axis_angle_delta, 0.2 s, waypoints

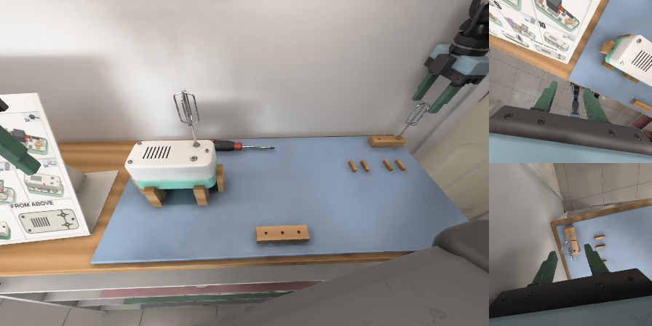R 508 -607 163, 0 0 -100, -98 21 0, 52. L 439 259 230, 0 0 -100, 0 -100 0, 50. Base. Head -15 48. Camera 190 -20 429, 65 -17 -74, -26 -97 0

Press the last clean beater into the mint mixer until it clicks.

right position: -0.1 0.0 -1.6; rotation: -0.95 0.31 0.03 0.5
left position: 0.0 0.0 0.0
